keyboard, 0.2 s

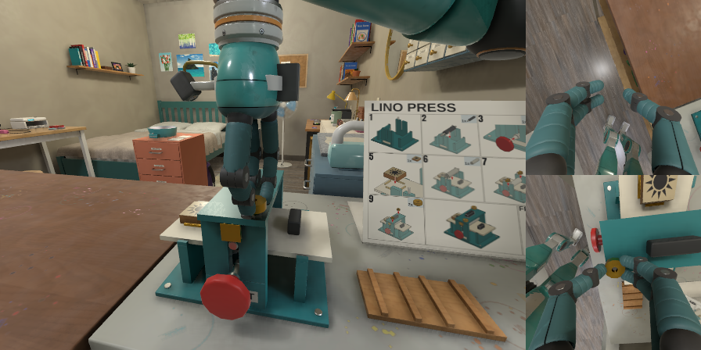R -12 103 227, 0 100 0, 25 0 97, 17, tips 0 -18 145, 12 17 146, -12 17 146. L -402 49 37, -34 91 24, 58 0 82, 27, tips 0 22 146, 12 -21 147, -12 -21 147. Base. Head -31 19. Camera 268, 0 32 95, 100 0 0

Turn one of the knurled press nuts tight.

R> e25 x15 L> x1
